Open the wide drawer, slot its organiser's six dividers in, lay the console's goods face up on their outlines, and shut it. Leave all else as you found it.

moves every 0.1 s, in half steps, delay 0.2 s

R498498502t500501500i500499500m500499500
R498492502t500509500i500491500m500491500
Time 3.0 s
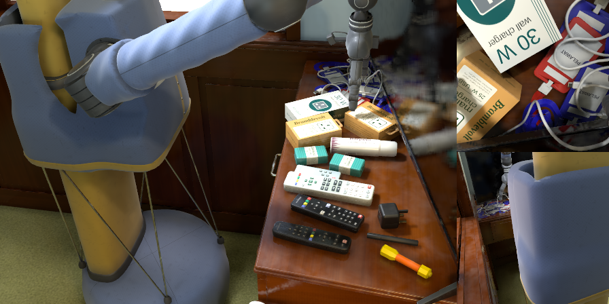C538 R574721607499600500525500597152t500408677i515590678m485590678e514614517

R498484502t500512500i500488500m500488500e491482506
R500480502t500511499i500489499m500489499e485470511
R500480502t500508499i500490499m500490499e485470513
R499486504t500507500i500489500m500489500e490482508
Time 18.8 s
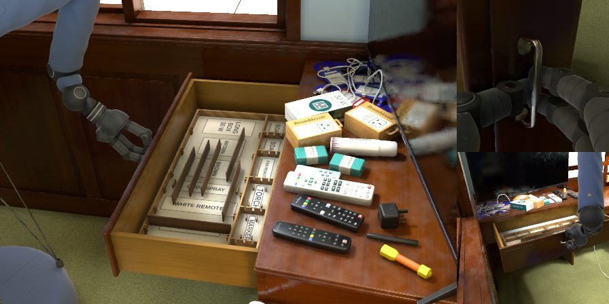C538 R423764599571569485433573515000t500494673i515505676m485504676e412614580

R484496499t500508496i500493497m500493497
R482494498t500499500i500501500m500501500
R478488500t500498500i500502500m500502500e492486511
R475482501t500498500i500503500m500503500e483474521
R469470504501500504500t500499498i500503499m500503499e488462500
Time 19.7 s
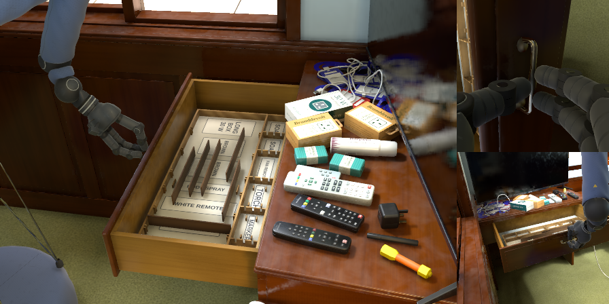C538 R416758600567573486429569516006t500485674i515513676m485513676e409607580

R513438498507500526500i500501501
R524434493507500528500t500491501i500510501m500509501e492432337
R533428486506500530500t500482501i500518501m500517501e481430335
R541422478506500532500t500475500i500525500m500524500e475442332
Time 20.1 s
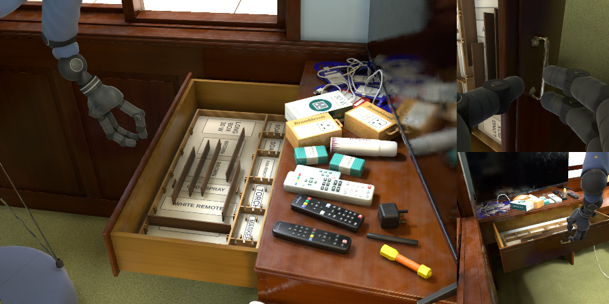C538 R417747599553584488418555518018t500479676i515520678m485520678e410593555

R549424461502500531500t500473500i500527500m500527500e473460339
R554428444498502528500t500473500i500528500m500528500e471472359
R554430434497502526500t500480500m500521500e467476381
R555432432496502522500
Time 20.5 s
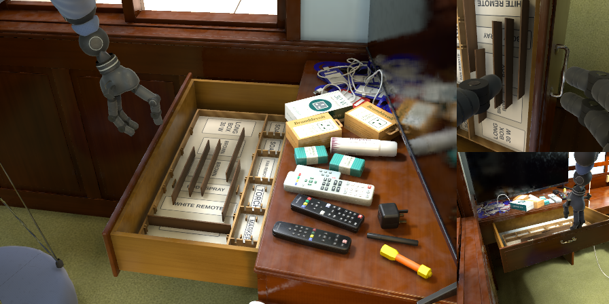C538 R426732592534593489409536519073t500451677i515547678m485547678e405580524

R553432431494502519500e475494411
R553432431494502517500e481500425
R553434431495502515500e477494440
R553434429495502513500e474484456
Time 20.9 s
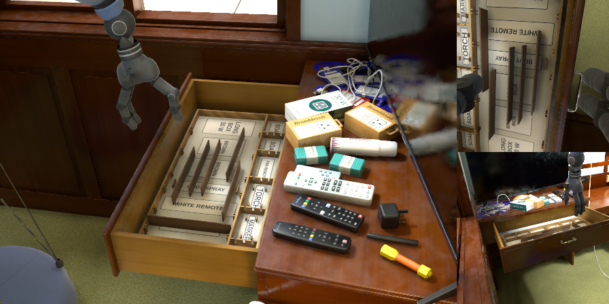C538 R437718577519597486404521520104t500436677i515562678m485563678e398576502

R551434431495502513500e474484466
R551432431496502511500e477482475
R551434431496502511500e480484486
R553432431496502511500
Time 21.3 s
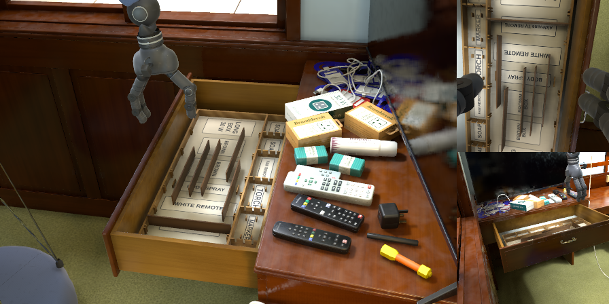C538 R449705562508598484403511520105t500435677i515562678m485563678e393573491

R550436435494502511500
R545442440494500509500
R534454454496500507500
R521466469497500505500
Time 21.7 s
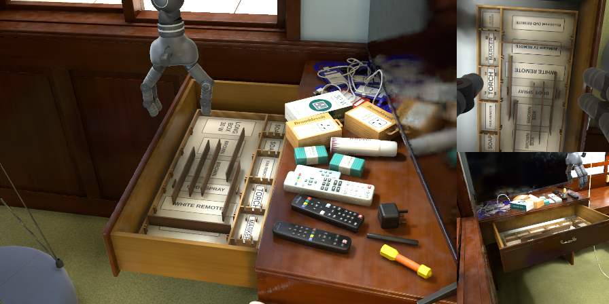C538 R459692548499598481402503521105t500435677i515562678m485563678e388569488

R509482486
hold
hold
hold
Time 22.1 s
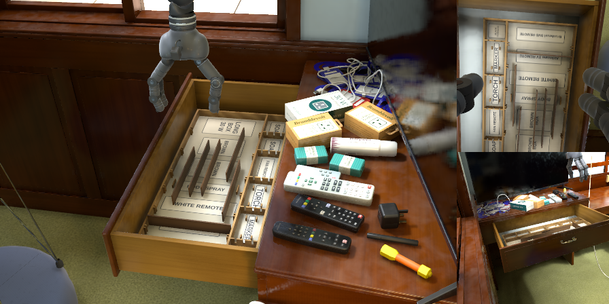C538 R464687542495598480402499521105t500435677i515562678m485563678e387567489

R496512501500508498500t500512500i500492500m500492500
R494530499502518498500t500515500i500489500m500489500e515522489
R493548496503528496500i500489500m500489500
R493556496505534497500t500505500i500489500m500488500
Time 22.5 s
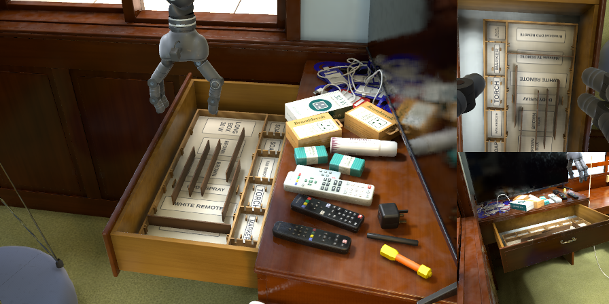C538 R463690542495598481404500527090t500444677i515557678m485557678e388569488

R493560496507536497500t500502500i500488500m500488500
R491560494507536497500t500503500i500488500m500488500
R491560494505536497500t500511500i500488500m500488500
R491560496505536495500t500512500i500488500m500488500e515550464
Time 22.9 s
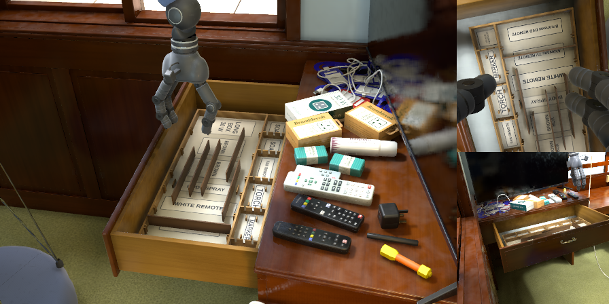C538 R463701541493599485412501547073t500450677i515545678m485545678e391576483

R491562496505536495500t500512500i500487500m500488500e513550464
R491560496507536495500t500512500i500487500m500487500e512552462
R491560494507536497500t500512500i500493500m500489500
R491560494507536497500t500513500i500494500m500494500
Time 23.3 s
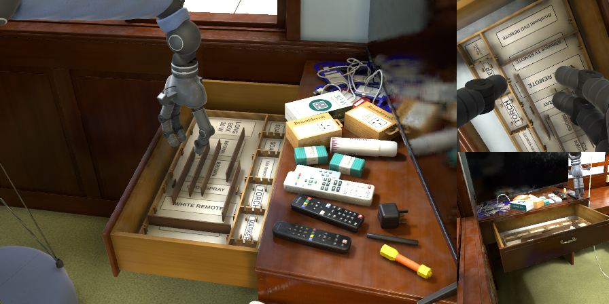C538 R461714539492599490427501569046t500463677i515530678m485531678e394585476

R489562494505536497500t500506500i500496500m500496500
R491562496505536495500t500501500i500498500e513582447
R491560496507536495500t500504499i500495499m500495499e509584447
R491562494507536497500t500502500i500499500m500499500
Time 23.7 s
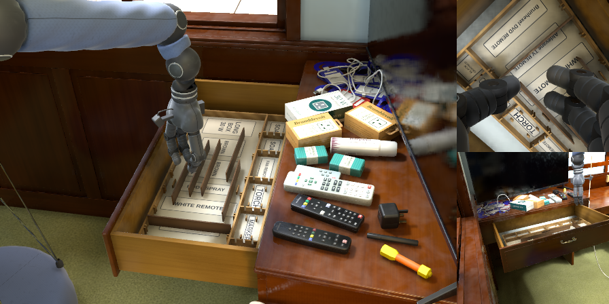C538 R459729538493600496451500587025t500475677i515523678m485522678e397600465

R491560496507534497500
R491560496505534495500i500501500
R489560496505536495500m500501500
R491562496505536495500e497582456
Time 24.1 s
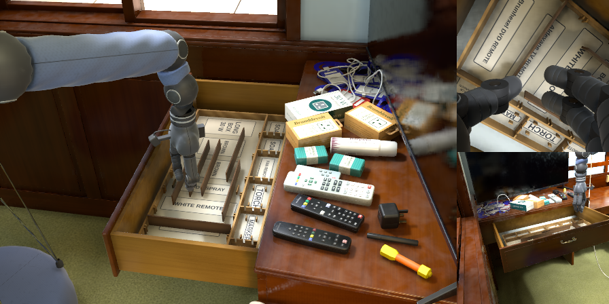C538 R458742536495600502474497597022t500477677i515521678m485521678e397613457

R491560494507536497500
R489562492507536497500
R491558494505536495500
R490556498505534495500
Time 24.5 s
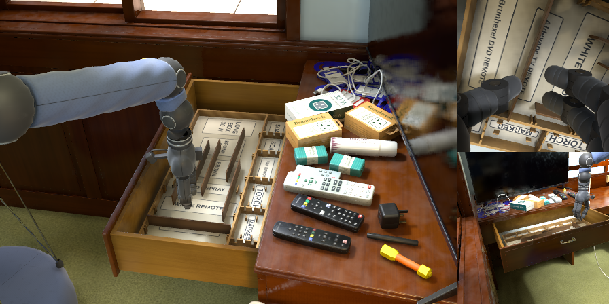C538 R457756535498600507501493600022t500477677i515522678m485522678e396627449

R492544498505528497500
R496530499505520497500
R498512502502510498500
hold
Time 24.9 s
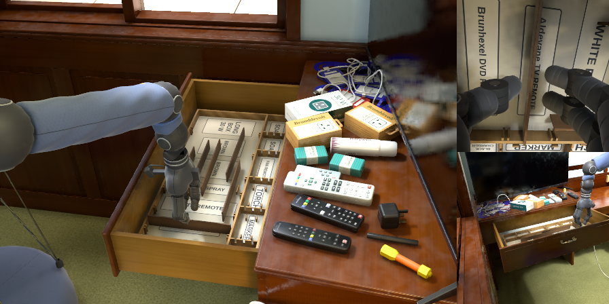C538 R456765534502600509519491598022t500477677i515522678m485522678e395634446

hold
hold
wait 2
R500508502
R500518502e505512503
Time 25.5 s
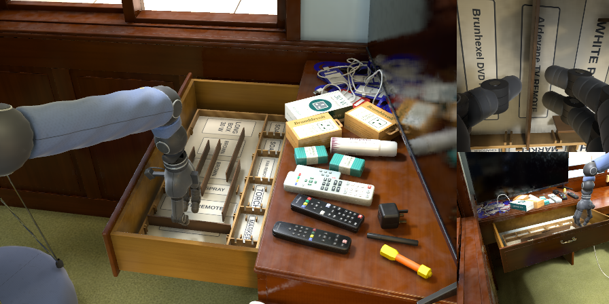C538 R456766534503599510522490597022t500477677i515522678m485522678e395636445

R500526502e507512506
R500526502
R497526504
R497520504
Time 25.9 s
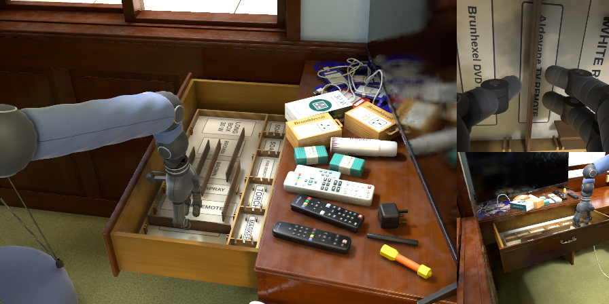C538 R456771534502599510522490597022t500477677i515522678m485522678e396637446

R497510504
hold
hold
Rt500505500i500496500m500495500
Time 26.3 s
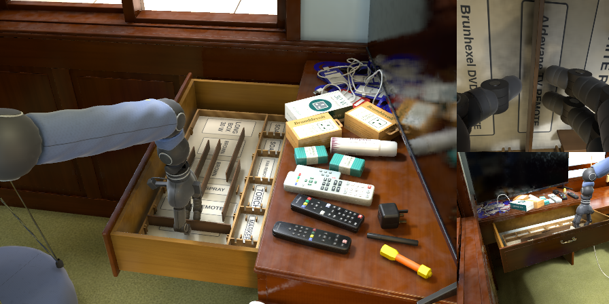C538 R456775535502599510522490597022t500477677i515522678m485522678e397640447

Rt500506500i500495500
Rt500506500i500495500m500495500
Rt500506500i500495500m500494500
Rt500506500i500495500m500495500
Rt500506500i500495500m500494500
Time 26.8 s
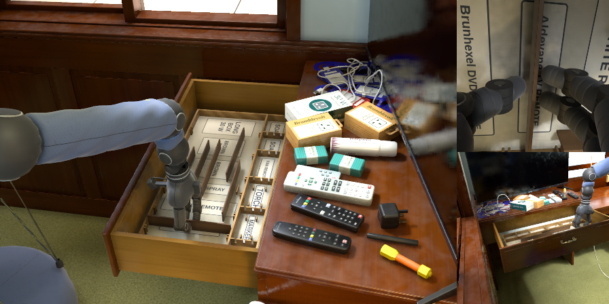C538 R456775535502599510522490597013t500482677i515518678m485517678e397640447

Rt500506500i500495500m500494500
Rt500505500i500495500m500494500
Rt500502499i500499499m500498499
Rt500516492i500488495m500487494
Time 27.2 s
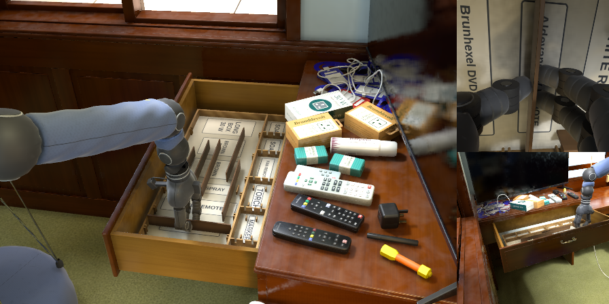C538 R456775535503599510522490597001t500488678i515512679m485512679e397640447

Rt500530482i500477488m500476487
Rt500539473i500469483m500469482
hold
Rt500537475m500469483
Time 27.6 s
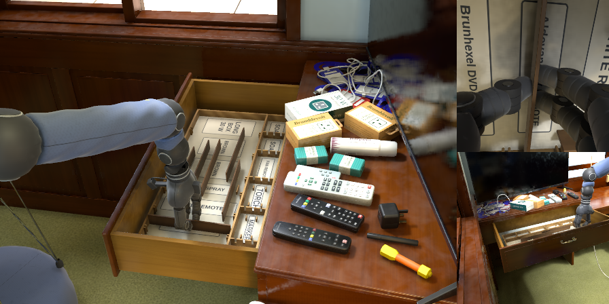C538 R456775535502599510522490597000t500490677i515511678m485510678e397640447

hold
hold
R500490502
R500480502
R498472502
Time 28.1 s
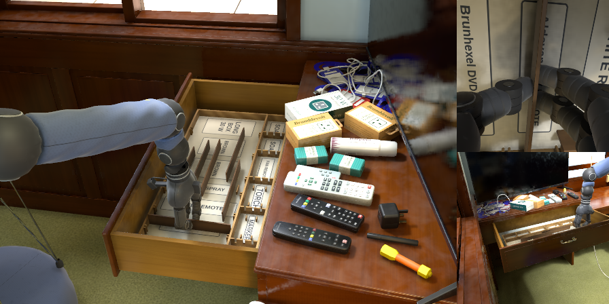C538 R456775535502599510522490597000t500491676i515511678m485510678e397640447

R498470502
R498468502
R498468500
R494468491e488486487
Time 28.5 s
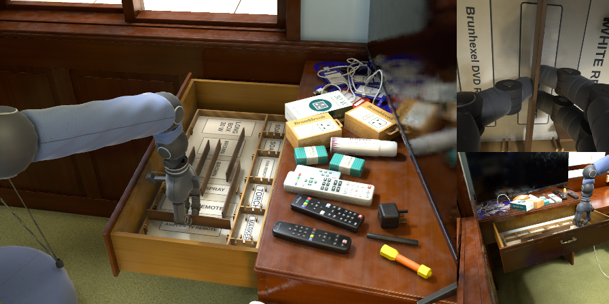C538 R456770535503599510522490597000t500491676i515511678m485510678e396638446

R492472480500498498500e480488478
R491476476e477488475
R490482480
R494488489
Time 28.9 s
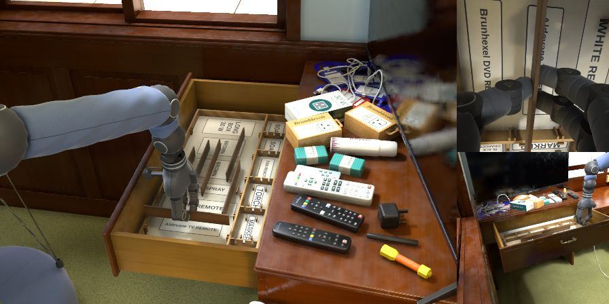C538 R455764532504599510521489597000t500491676i515511678m485510678e393635443

R498494498500500500500
R498498502
hold
hold
